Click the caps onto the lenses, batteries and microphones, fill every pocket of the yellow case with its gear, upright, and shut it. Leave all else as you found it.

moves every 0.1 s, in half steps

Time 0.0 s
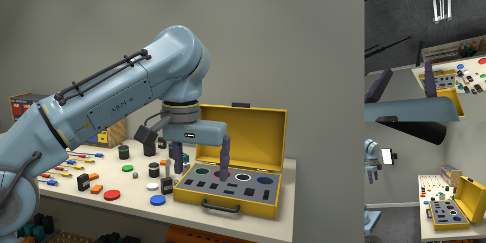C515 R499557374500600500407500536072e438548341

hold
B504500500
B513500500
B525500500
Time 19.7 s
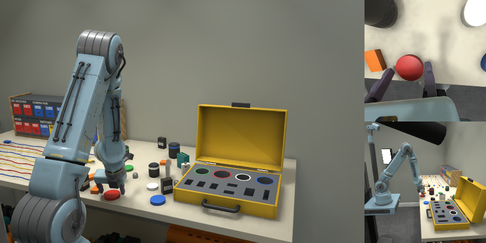C515 R442631487504594535599501488068e449506442

R498512501
R500512500
R502510499
R500510500
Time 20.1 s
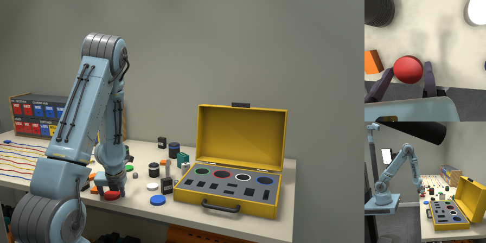C515 R442633487503594535599501488068e451508444

R498510501
R500500500
hold
hold
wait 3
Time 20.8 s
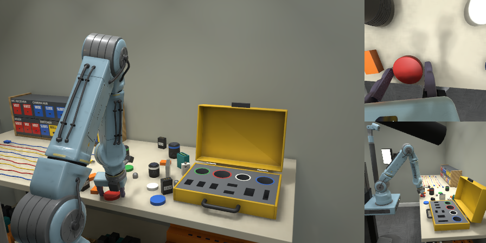C515 R442633487503594535599501488068e451509444

R496498502
R492496502498500501460
R494496501500500500460
R498498501500500500460
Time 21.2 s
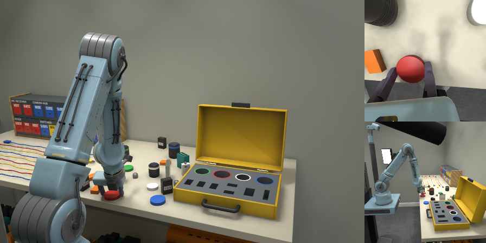C515 R441632487503594535599501488059e449508444

R500500500500500500460
R500500500500500500490
R500500500500500500490
R500500500500500500490
hold
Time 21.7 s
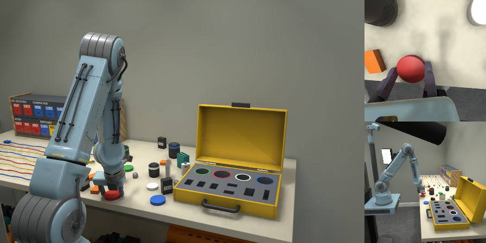C515 R441632487503594535599501488058e449508444

hold
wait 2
R500478500
R501458502
R500450509
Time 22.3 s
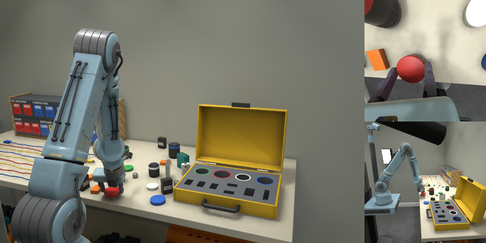C515 R441628487503594535599501488058e446505440

R499452516
R497452521
R496454533
R496460548
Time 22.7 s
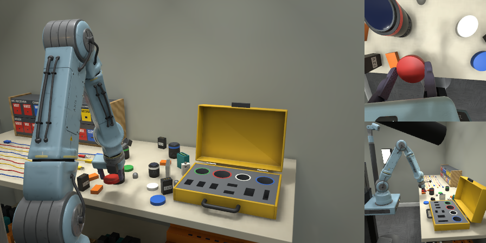C515 R441618492503594535599501488058e431500435

R495462555
R497464563e453510513
R494466576e462518522
R495480571e473522528
